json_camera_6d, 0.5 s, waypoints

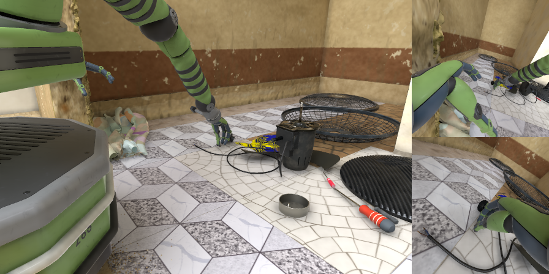R 53 34 1225, -2 91 42, 65 -31 69, 13, tips 23 56 144, 23 84 144, 6 82 143. L -391 -185 991, 75 65 6, -39 52 -76, 118, tips 15 27 141, 23 -110 144, 6 -110 144. Camera 452, 0 -95 -33
{"right": {"position": [0.053, 0.034, 1.225], "rotation": [-0.757, -0.287, 0.587, 0.653, -0.310, 0.691], "gripper": 0.013, "thumb": [0.023, 0.056, 0.144], "index": [0.023, 0.084, 0.144], "middle": [0.006, 0.082, 0.143]}, "left": {"position": [-0.391, -0.185, 0.991], "rotation": [0.533, -0.552, -0.642, -0.386, 0.516, -0.765], "gripper": 0.118, "thumb": [0.015, 0.027, 0.141], "index": [0.023, -0.110, 0.144], "middle": [0.006, -0.110, 0.144]}}

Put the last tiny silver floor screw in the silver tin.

{"right": {"position": [0.053, 0.039, 1.230], "rotation": [-0.757, -0.288, 0.586, 0.653, -0.311, 0.690], "gripper": 0.013, "thumb": [0.023, 0.056, 0.144], "index": [0.023, 0.084, 0.144], "middle": [0.006, 0.082, 0.143]}, "left": {"position": [-0.391, -0.185, 0.991], "rotation": [0.533, -0.552, -0.642, -0.386, 0.516, -0.764], "gripper": 0.118, "thumb": [0.015, 0.027, 0.141], "index": [0.023, -0.110, 0.144], "middle": [0.006, -0.110, 0.144]}}
